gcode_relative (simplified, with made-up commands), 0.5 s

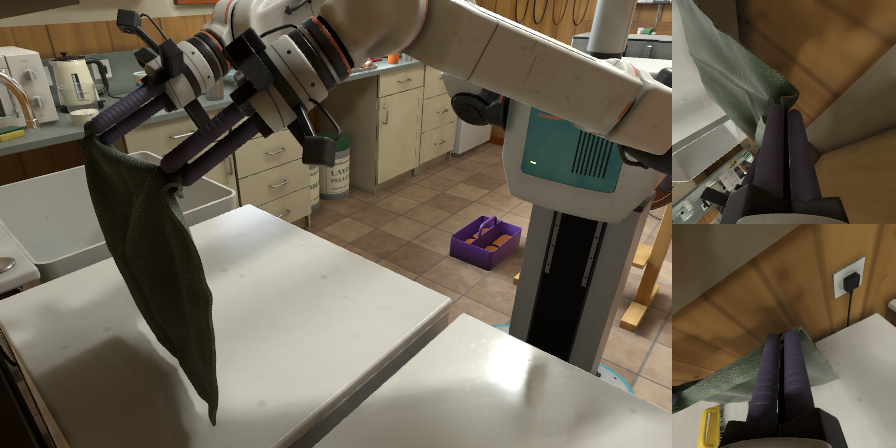R 905 -322 337, 91 -9 -41, 5 -95 32, 9. L 908 -120 339, 71 -44 -55, 70 42 57, 9. Camera 1100 282 488, -63 -63 -46, -70 72 -2

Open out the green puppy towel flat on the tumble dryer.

T1 G91 G1 X0.0 Y0.0 Z0.0 A0.0 B0.0 C0.0 S4.3
T2 G91 G1 X0.0 Y0.0 Z0.0 A0.0 B0.0 C0.0 S4.3
